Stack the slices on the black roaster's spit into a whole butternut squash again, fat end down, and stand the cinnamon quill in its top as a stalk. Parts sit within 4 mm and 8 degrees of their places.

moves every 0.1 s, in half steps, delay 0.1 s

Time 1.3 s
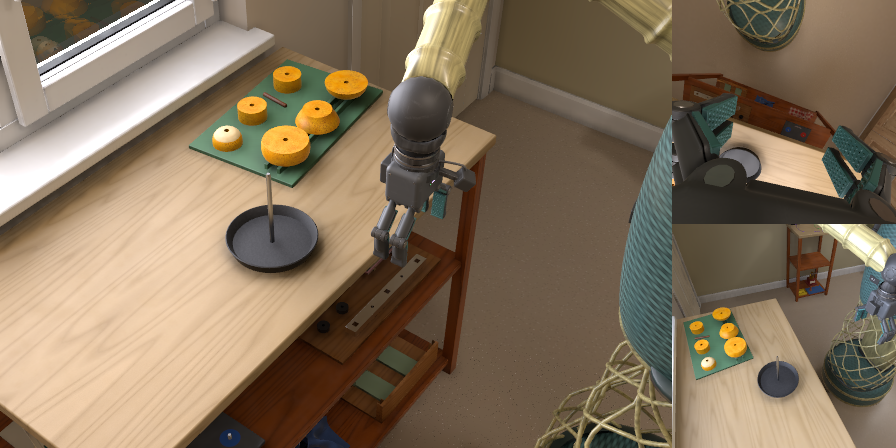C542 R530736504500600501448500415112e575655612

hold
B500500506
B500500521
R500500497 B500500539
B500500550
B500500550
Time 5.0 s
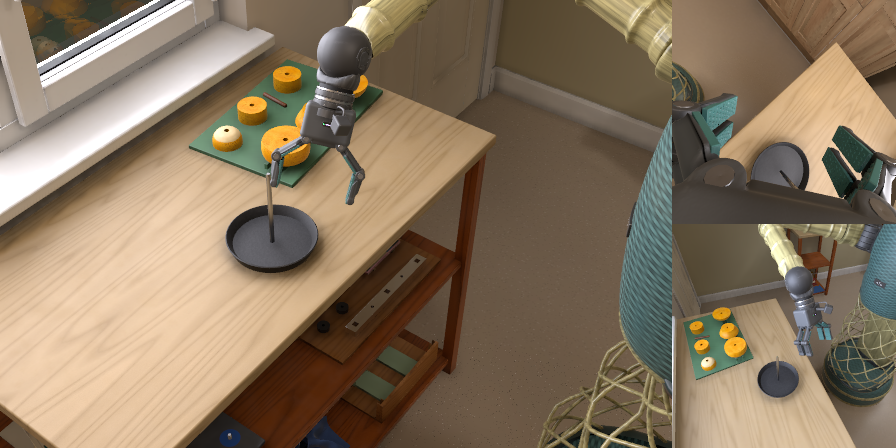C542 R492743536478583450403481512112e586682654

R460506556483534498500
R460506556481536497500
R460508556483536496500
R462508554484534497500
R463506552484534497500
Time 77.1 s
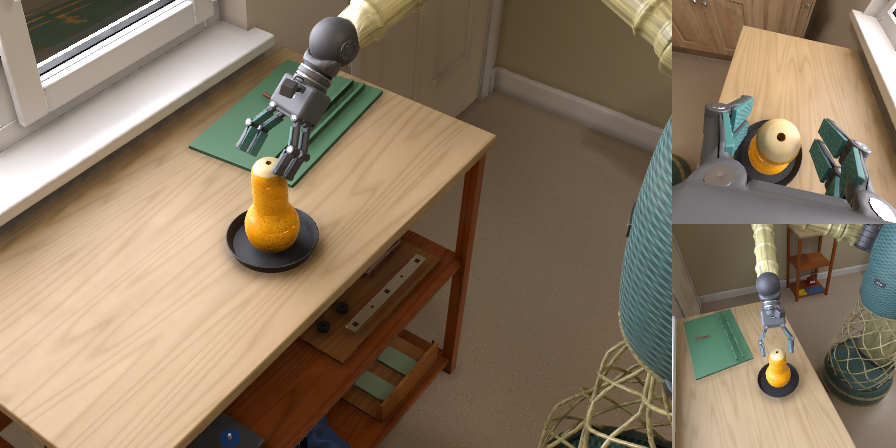C542 R471747563449570450431501572084e595679661

R497422521503530481500
R498452543501532480500
R493496570501534480500
R492532593501532480500
R491550603501532480500
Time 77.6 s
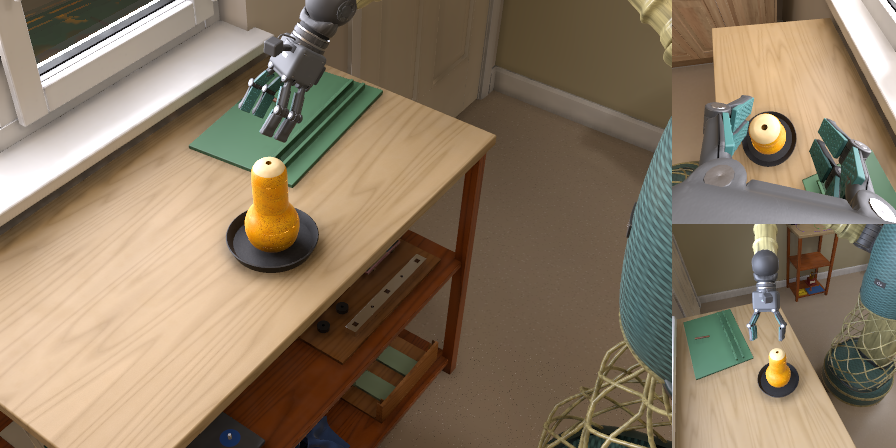C542 R470734575450580466457511590084e598662656

R491554603501532480500
R489554602501530480500
R492554601503530481500
R492552601503532481500
R492550601503532481500
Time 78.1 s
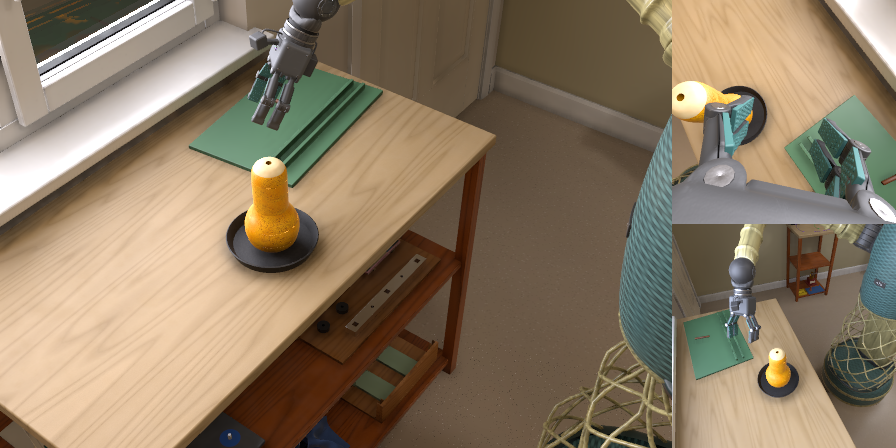C542 R468748603458588480487516598084e599665658

R492552601504530480500
R492554601501530480500
R492554601501532480500
R492552601503532481500
R491552600503530481500
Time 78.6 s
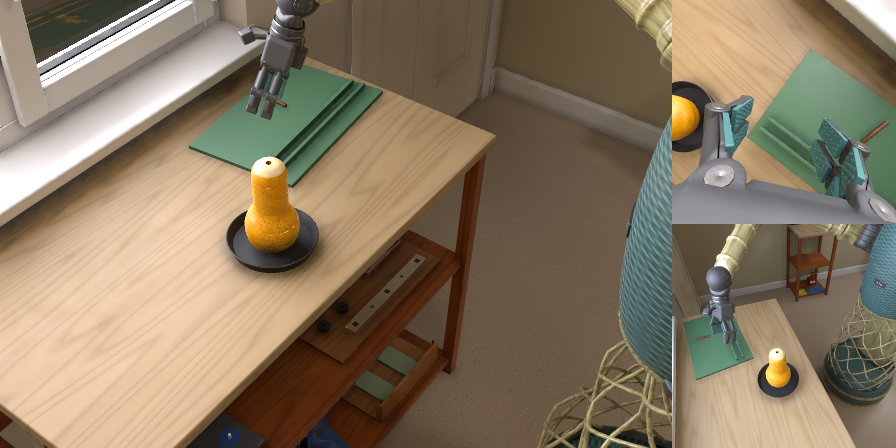C542 R466762630471595490518515597084e596671658

R491550600503530481500
R492552601503532481500e462530480
R493552600503532481500e457538479
R492550598503530481500
R493552597503530481500
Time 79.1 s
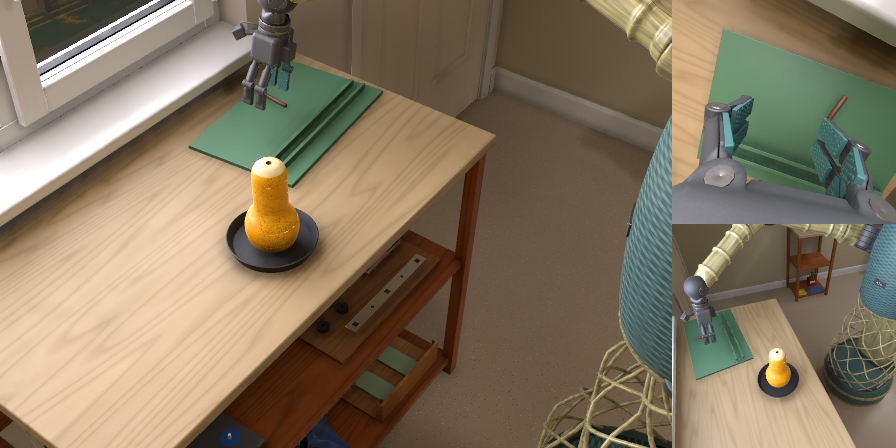C542 R464776658487599497547509588084e586680654

R494546587503526484500
R494538571503522487500
R495524549503516490500
R497514529502510494500
R497506510
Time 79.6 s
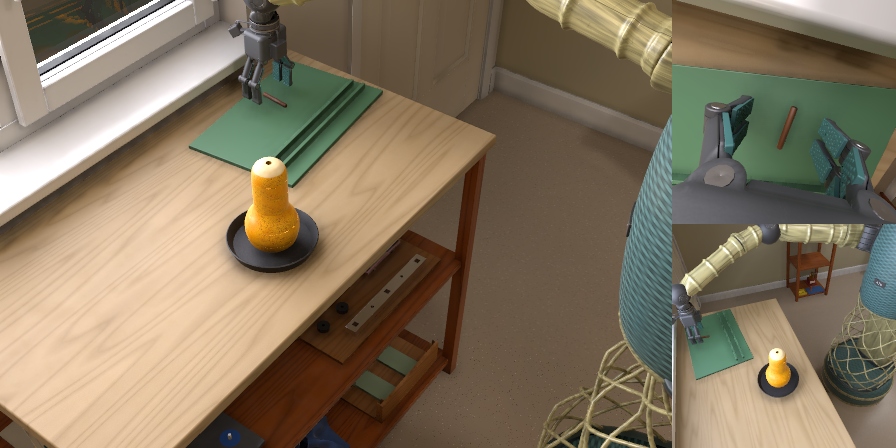C542 R462786677500600500565501576084e575696648

hold
R500498500
hold
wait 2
R501500498500500500460
R504504501500502500460
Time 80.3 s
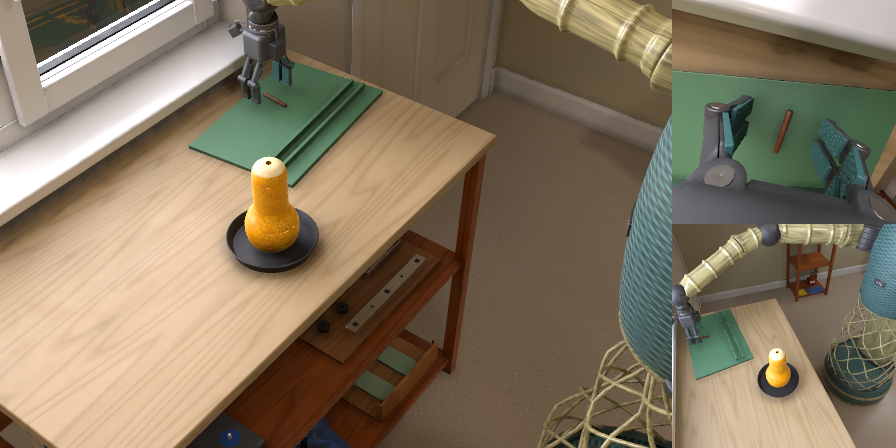C542 R462787678500600500566500575084e574698647

R507506504500502500460
R507508504500502500470
R504508501
R500510500
R498510499
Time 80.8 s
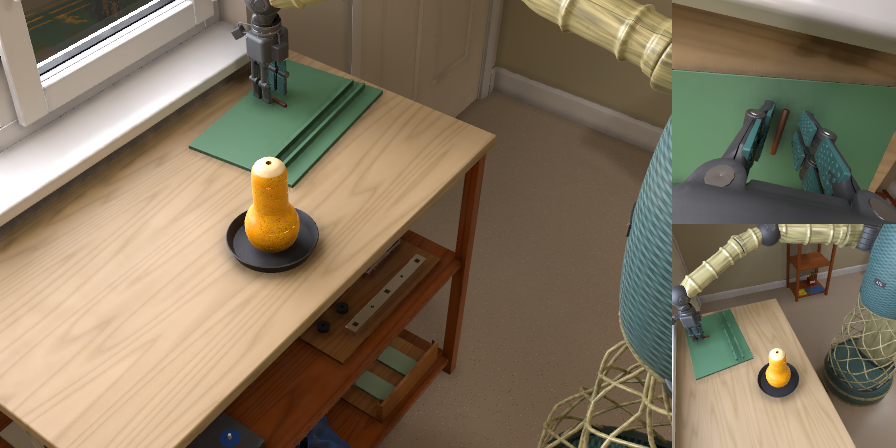C542 R463789679500600500567500574034e575698648

R500510497
R501508498
R500506500
R498506499
R500500500
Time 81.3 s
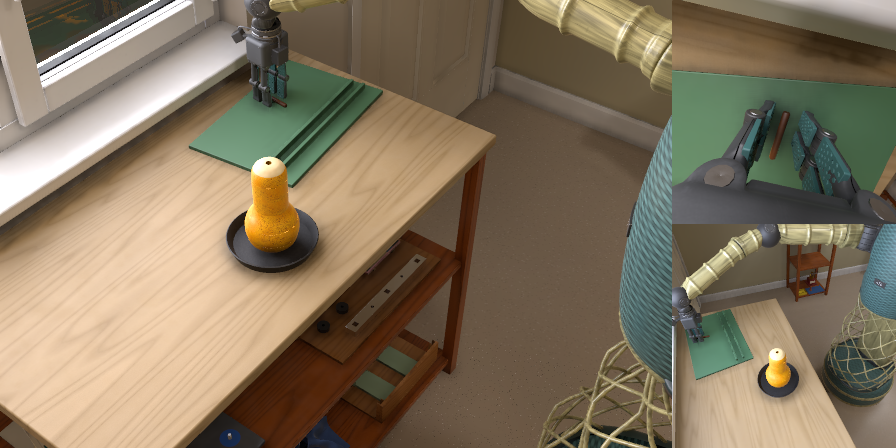C542 R463791679500600500567500575034e574700648

hold
hold
R500500497
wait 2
R500500500500500500466
hold
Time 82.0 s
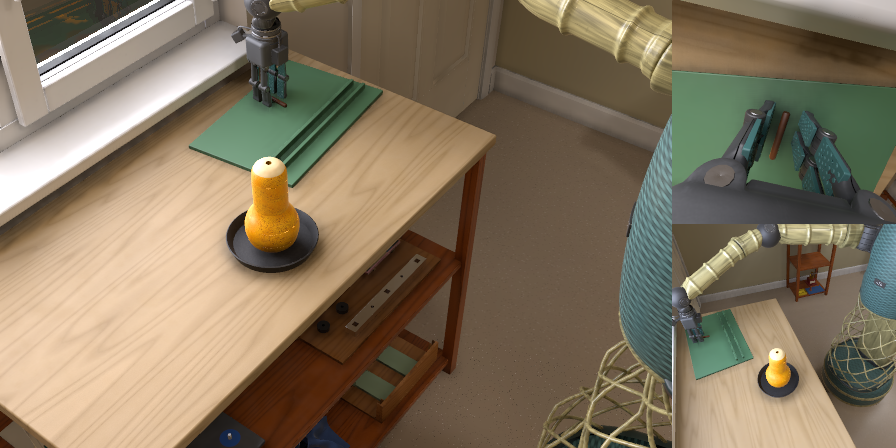C542 R463791679500600500567500574034e574700648

hold
R500498497
hold
R498490499500496503500
R500482497501494508500
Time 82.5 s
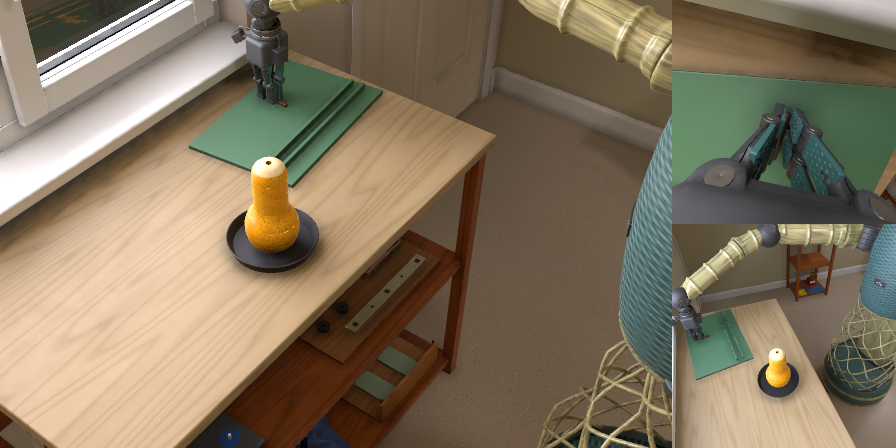C542 R463791679500600500567500574009e574700648

R499470489500488516500
R498460477499482523500
R497456461497480529500
R497460448497478531500
R497464442497478531500
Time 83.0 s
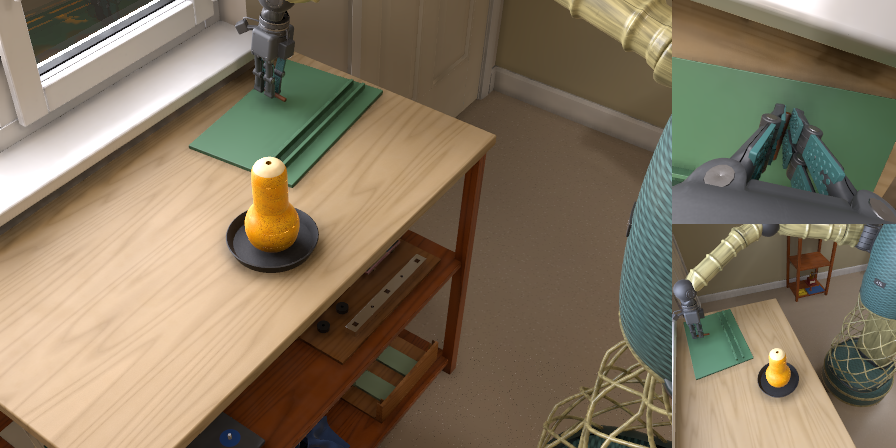C542 R463783674484599499556510582009e585690656

R498464441495478530500
R498464441495478530500
R497464442497478531500
R497464442497478531500
R497464439495478530500
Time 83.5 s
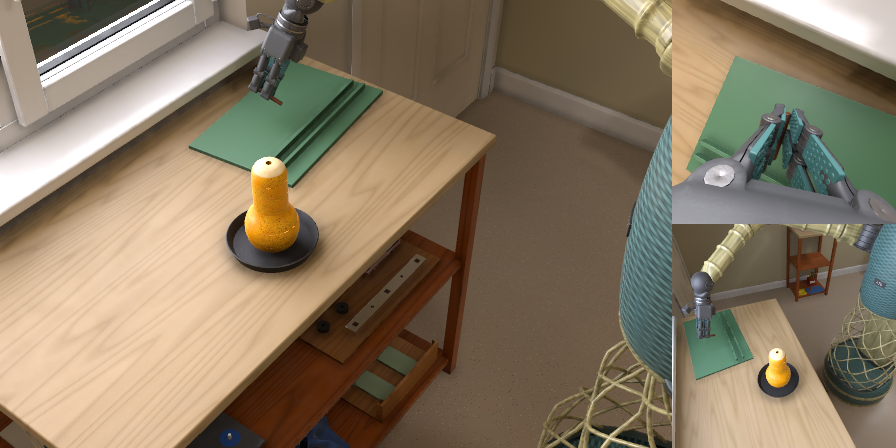C542 R462774659458590491533525591009e600684666

R498464441497478529500
R497464442498476530500
R497464442497476531500
R497466442497478531500
R498466441497478531500
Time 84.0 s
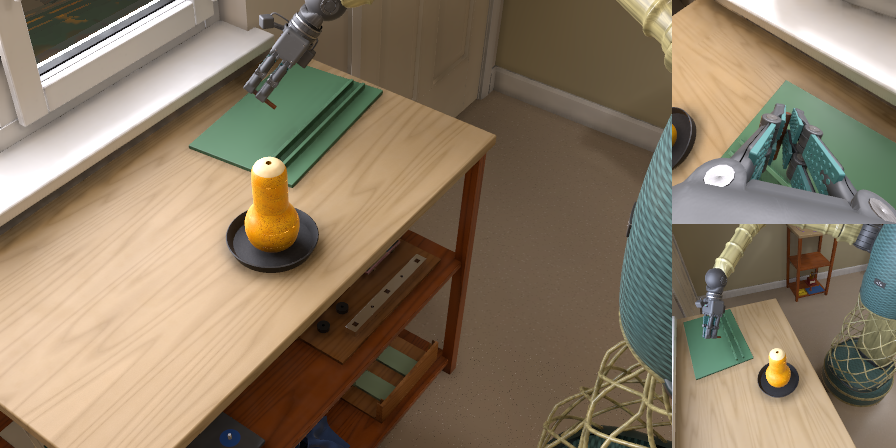C542 R461764643438575478505532594009e611687672

R498466441497478531500
R498466441495478530500
R498466441495476530500
R497468442497476531500
R498466441497478531500
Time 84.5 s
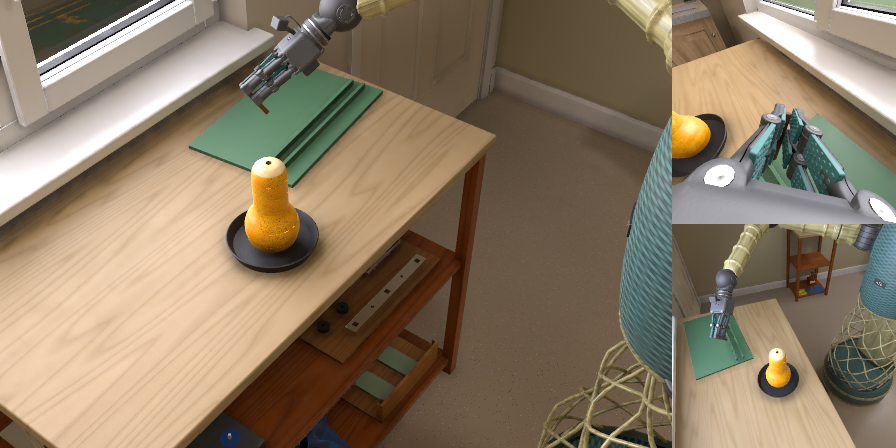C542 R461754627426555462477532592009e618698677

R498466441497478531500
R500466439497478531500
R500468442497478531500
R498468441497478531500
R500468439495476530500
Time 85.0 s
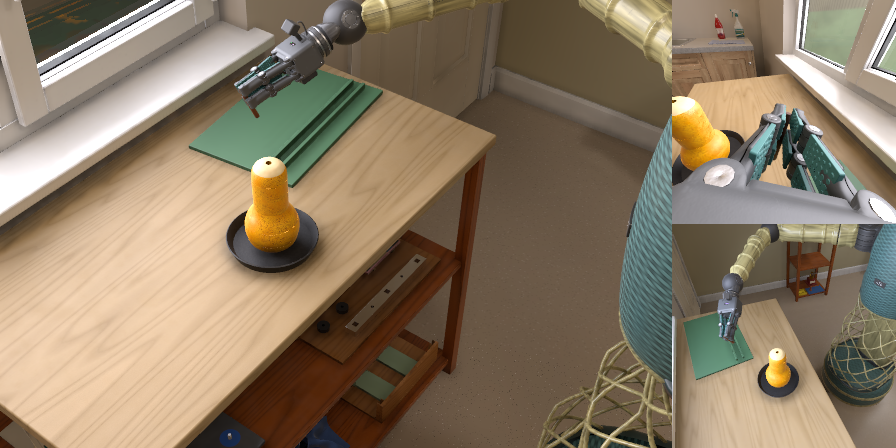C542 R461745611422532446451523584009e619719679

R498466438495476530500
R498468441497478531500
R500468442497478531500
R499472449495480527500
R500478457497484521500
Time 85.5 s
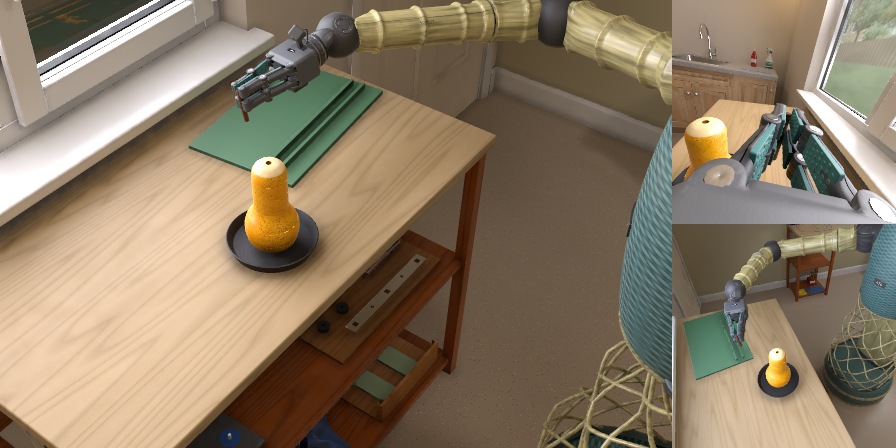C542 R461735596430510430430508571009e615744673

R500486469497488516500
R500490479498492509500
R499496489499496504500
hold
hold
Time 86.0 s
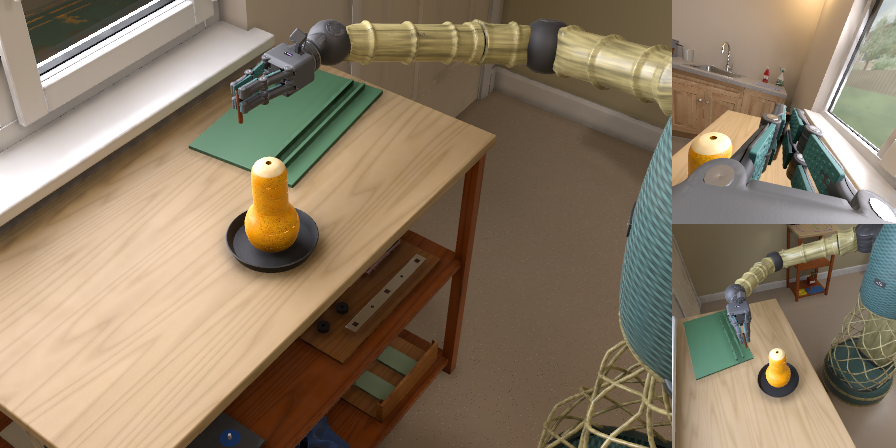C542 R461731589436500423423500564009e611755667

hold
hold
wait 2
R506500490e503492505
R514500478
R527500460
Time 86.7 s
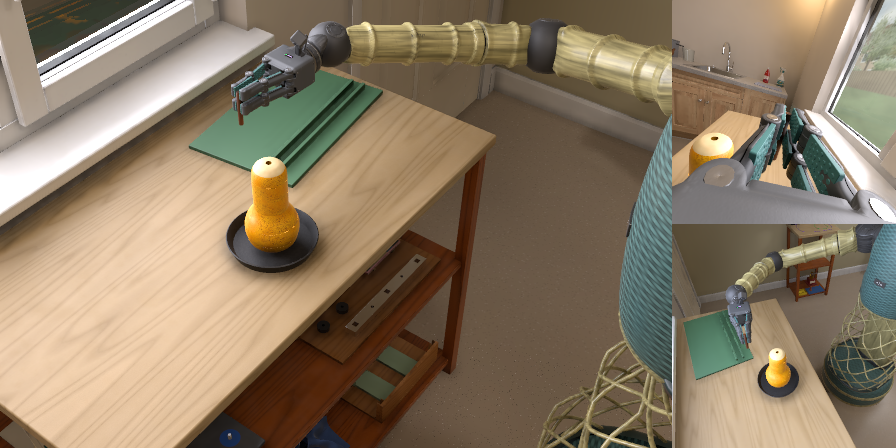C542 R461731588436500423423500564009e611754668

R538498443
R546498431
R547498430
R539500439
R530500452
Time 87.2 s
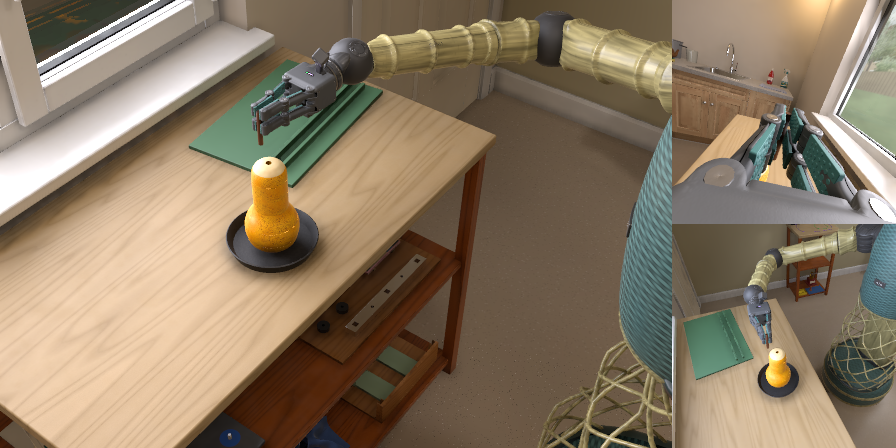C542 R472731572436500423423500564009e614752670

R520500467
R511500481
R505500491
R503500497
hold
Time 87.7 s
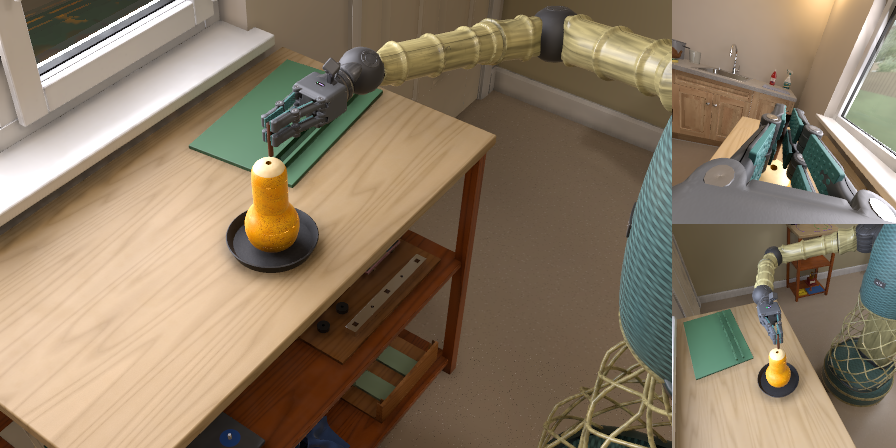C542 R476732566436500423423500564009e615749671

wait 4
R497502500
R496506502
R496508502
R497508503
R497510503
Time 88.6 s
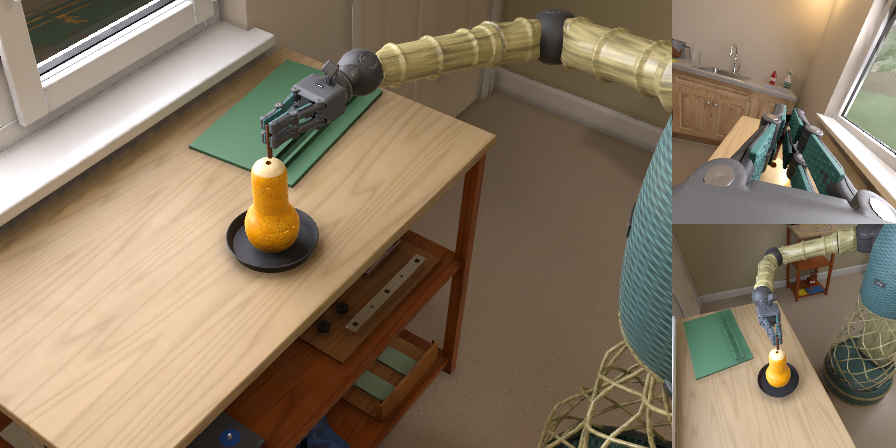C542 R475733566436500423423500564009e614751671

R499512502
R498512499
R497508497
R495504496
R497504495
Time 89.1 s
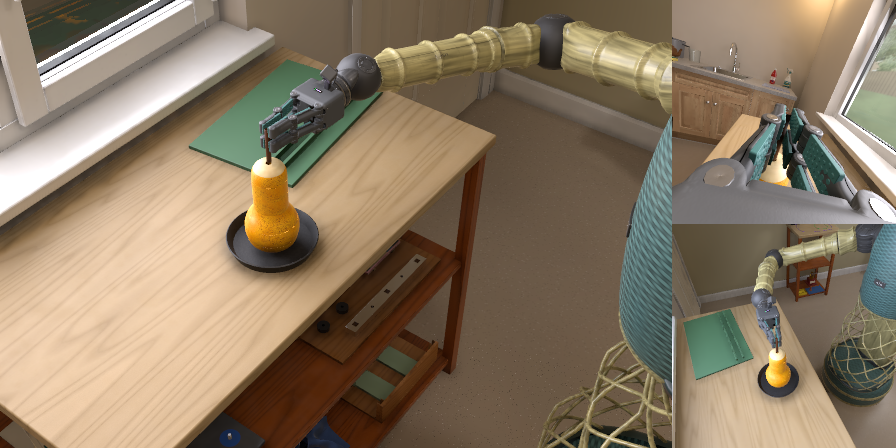C542 R474736566436500423423500564009e615753670

R498504496
R498504499
R498506499
R500510497
R501512498
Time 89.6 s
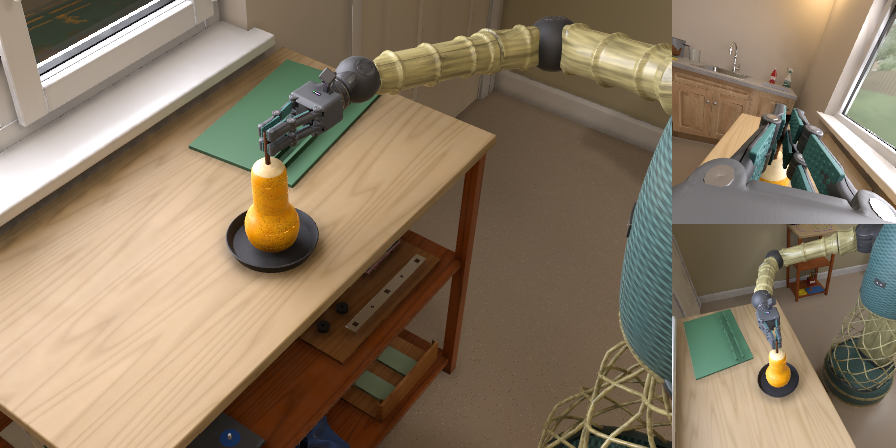C542 R474737566436500423423500564009e614754670

R502512501
R500512500e503502500
R498510499
R501510498
R501512498
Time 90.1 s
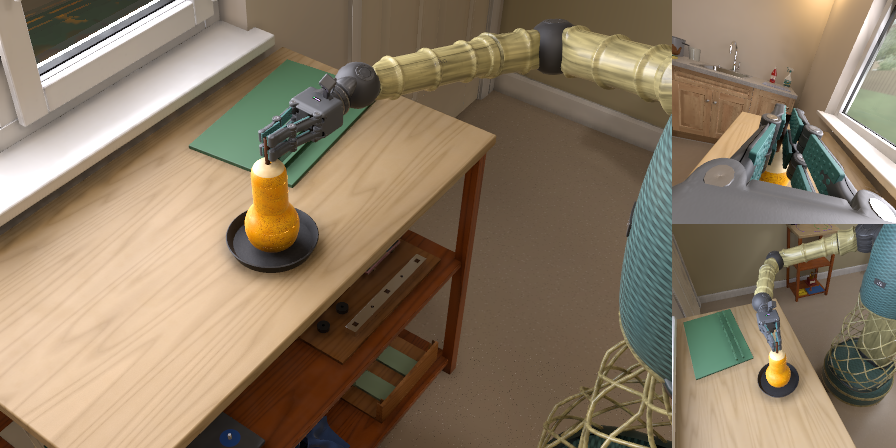C542 R474740566436500423423500564009e615756669

R500510500
R498508499
R498508499
R501508498
hold
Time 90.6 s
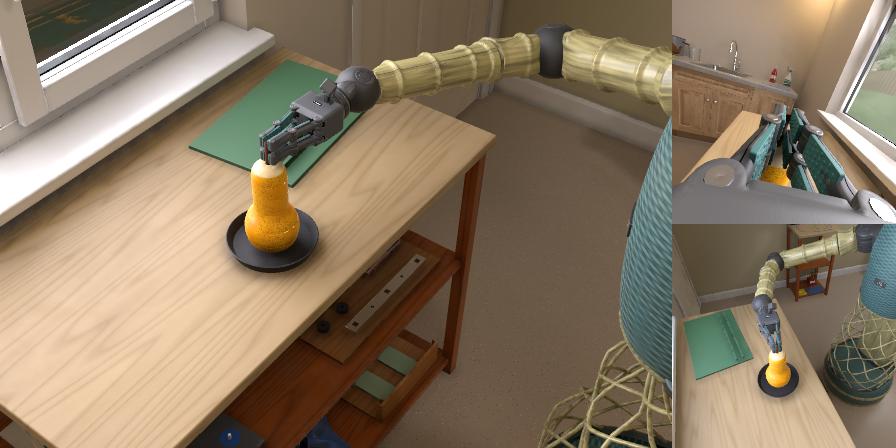C542 R474742566436499423423499564009e615758669

R498510499
R498500499
hold
R500500500500500500500
hold
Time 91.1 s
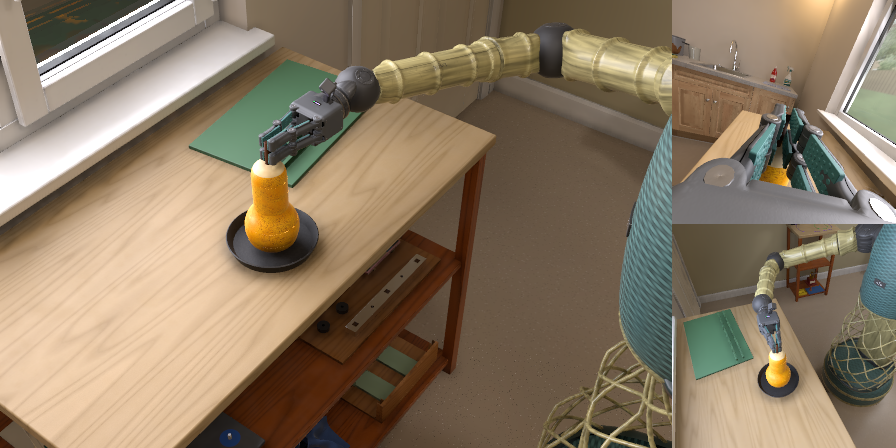C542 R474742566436500423423500564009e615757669

hold
hold
R500500497501500498540
R500500497501500498540
R501500498500500500540
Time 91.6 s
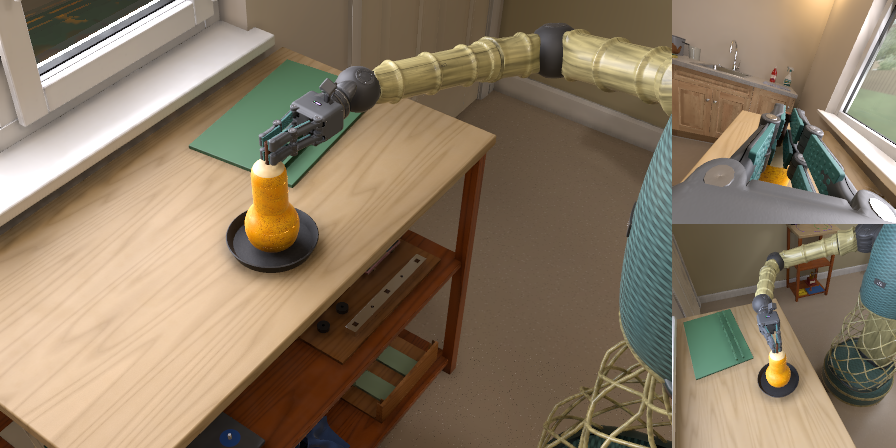C542 R474742566436500423423500564017e615758669

R500500500
hold
hold
R505500504
R514500515
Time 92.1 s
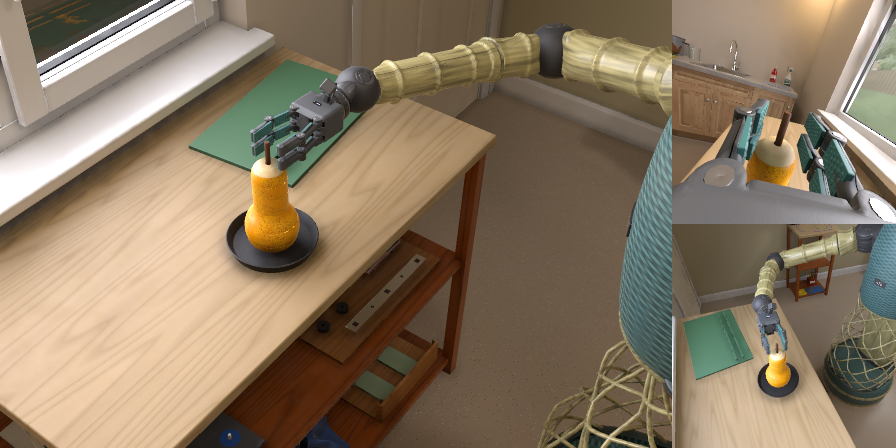C542 R474742566436500423423500564050e615758669

R525498529
R536496544
R544488553
R550476559
R550466559
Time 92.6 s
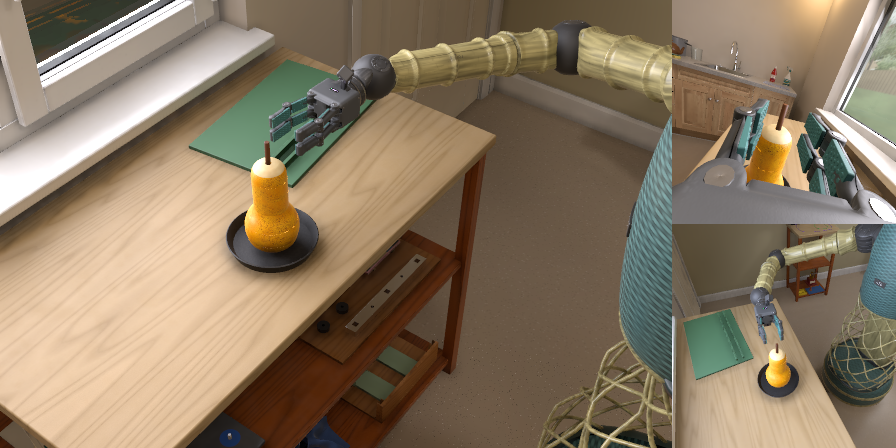C542 R482741575436500423423500564050e625758673

R547464556e559476527
R539468544
R525476529
R513486516
hold
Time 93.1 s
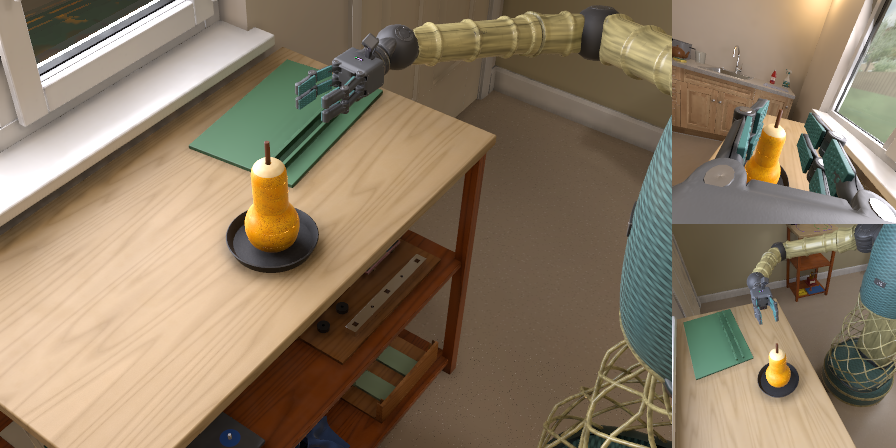C542 R493733589436500423423500564050e639753679

hold
hold
hold
hold
hold
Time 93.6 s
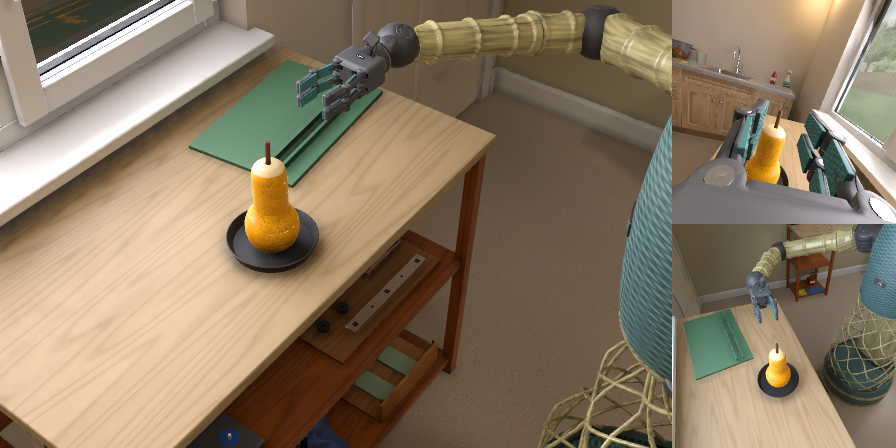C542 R493732589436500423423500564050e640753679

hold
hold
hold
hold
hold
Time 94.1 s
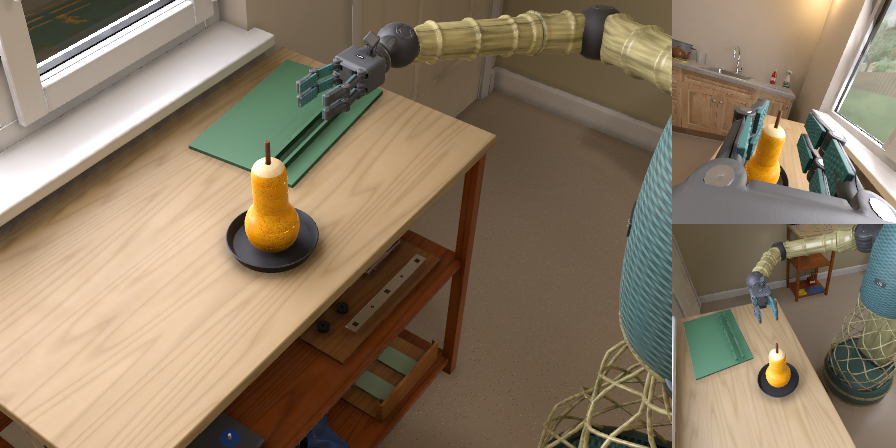C542 R493732589436500423423500564050e640753679

done
